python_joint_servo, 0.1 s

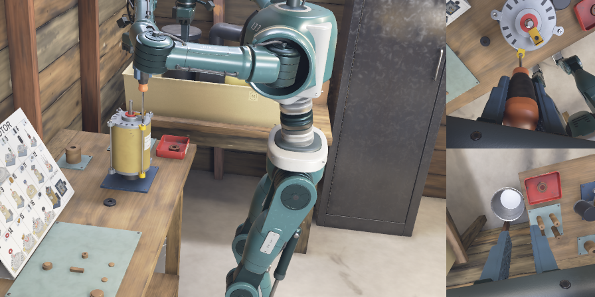R joints 117 71 -102 118 104 -98 47, 374 -311 383, -1 -1 -100, 0 100 -1, 25. L joints 95 23 -81 98 97 -100 -149, 433 49 376, -1 0 -100, -71 -71 0, 29. Torso joints 483. Base. Camera 61 1607 921, 7 -90 -43, -99 -11 7
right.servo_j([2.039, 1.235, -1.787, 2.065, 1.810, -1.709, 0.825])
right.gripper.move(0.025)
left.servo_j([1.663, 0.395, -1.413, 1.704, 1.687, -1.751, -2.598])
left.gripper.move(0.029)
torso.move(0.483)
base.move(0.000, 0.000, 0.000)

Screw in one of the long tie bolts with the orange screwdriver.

right.servo_j([2.039, 1.234, -1.788, 2.065, 1.809, -1.708, 0.824])
left.servo_j([1.673, 0.396, -1.413, 1.700, 1.696, -1.752, -2.124])
left.gripper.move(0.001)
